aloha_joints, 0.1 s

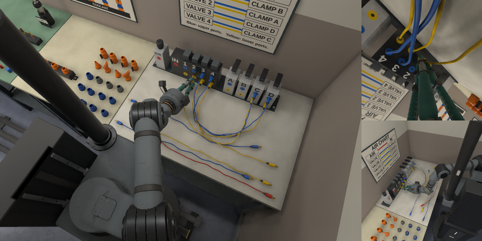R joints -5 -116 88 77 58 -66 98, 36 615 51, 6 92 -38, -3 -38 -93, 15. Torso joints 875. Base. Camera 304 59 979, -22 35 -91, 90 43 -5
[-0.093, -2.022, 1.533, 1.349, 1.006, -1.145, 1.707, 0.12, 0.875, 0.000, 0.000, 0.000]

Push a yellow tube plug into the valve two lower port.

[-0.104, -1.998, 1.536, 1.334, 0.982, -1.131, 1.700, 0.00, 0.875, 0.000, 0.000, 0.000]
